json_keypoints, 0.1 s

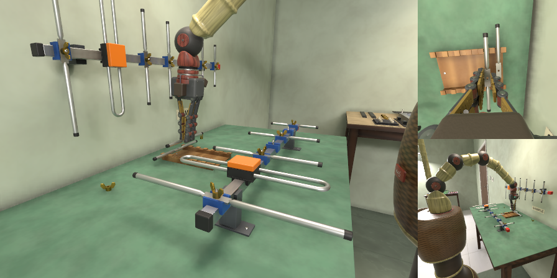R 779 51 73, 7 0 -100, 99 -13 7, 13. Base. Camera 427 668 246, 39 -88 -26, -92 -40 0
{"arm": {"points": [771.3, 51.2, 192.9, 762.7, 53.4, 72.1, 795.6, 49.1, 74.2]}, "base": [0.0, 0.0, 0.000]}

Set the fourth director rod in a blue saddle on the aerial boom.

{"arm": {"points": [744.9, 35.4, 233.3, 737.2, 38.3, 112.7, 765.1, 30.4, 114.2]}, "base": [0.2, 0.2, 0.000]}
